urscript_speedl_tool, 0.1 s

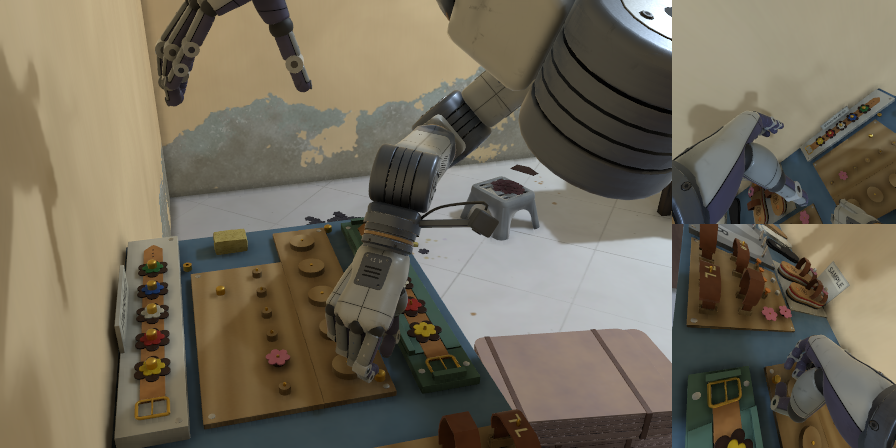R 41 528 616, 0 100 0, -45 0 -89, 11, tips 18 28 107, 18 66 108, 6 43 74, -10 40 66, -21 40 60. L -93 191 625, 0 100 0, 99 0 14, 96, tips 15 12 123, 21 -106 124, 4 -106 125, -13 -107 122, -28 -104 102. Base. Camera 546, -1 48 88, 100 1 0

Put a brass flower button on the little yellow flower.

speedl(in_tool([0.004, -0.002, 0.040, 0.00, 0.00, 0.00]), a=5) # right
rq_move(223) # right
set_thumb([0.000, 0.000, 0.000]) # right
set_index([0.000, 0.000, 0.000]) # right
set_middle([0.000, 0.000, 0.000]) # right
set_ring([0.000, 0.000, 0.000]) # right
set_little([0.000, 0.000, 0.000]) # right
speedl(in_tool([0.000, 0.000, 0.000, 0.00, 0.00, 0.00]), a=5) # left
rq_move(0) # left
set_thumb([0.000, 0.000, 0.000]) # left
set_index([0.000, 0.000, 0.000]) # left
set_middle([0.000, 0.000, 0.000]) # left
set_ring([0.000, 0.000, 0.000]) # left
set_little([0.000, 0.000, 0.000]) # left
set_base([0.000, 0.000, 0.00])
